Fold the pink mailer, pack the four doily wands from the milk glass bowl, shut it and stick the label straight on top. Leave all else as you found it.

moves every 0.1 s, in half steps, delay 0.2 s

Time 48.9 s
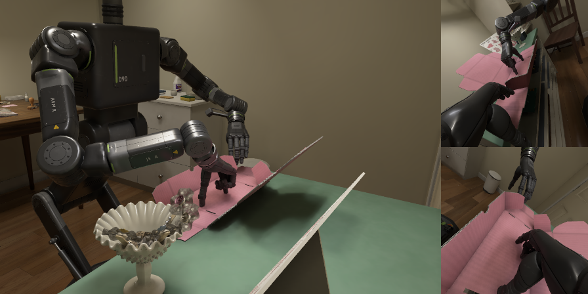C517 R495604471502600500558499581068t516489622i516600625m506544575r490540566l479539560e409567432 L509598535500597476498524597096t515512623i521396625m504394625r488393622l472396602e479550640

hold
hold
hold
hold
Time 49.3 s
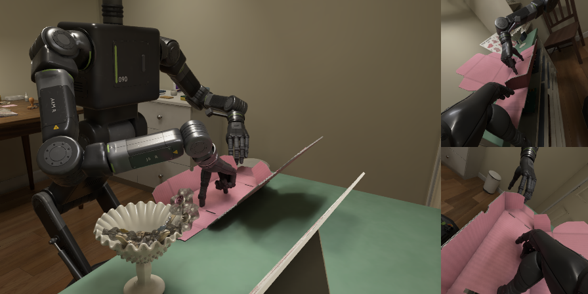C517 R495604471502600500558499581068t516489622i515600625m506544575r490540566l479539560e409568432 L509598535500597476498524597096t515512623i521396625m504394625r488393622l472396602e473559637

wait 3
L490510515484488496500
L481520530466476490500e390500543
L471528545455466487500e348504542
L474526546454464486500e332518515
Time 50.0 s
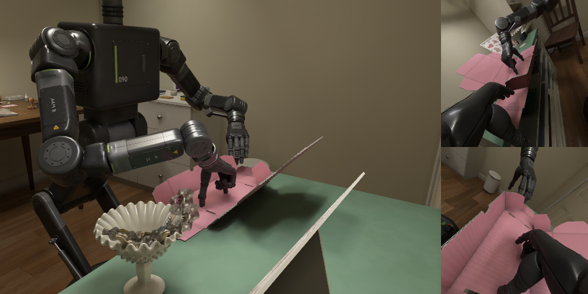C517 R495604471502600501558499581068t516489622i516600625m506544575r490540566l479539560e409568432 L509598535502596473497527596096t515512623i521396625m504394625r488393622l472396602e471559638

L477530547455462487500e312536475
L478532546455462487500
L477534544455462487500
L479538538456464485500e349548376
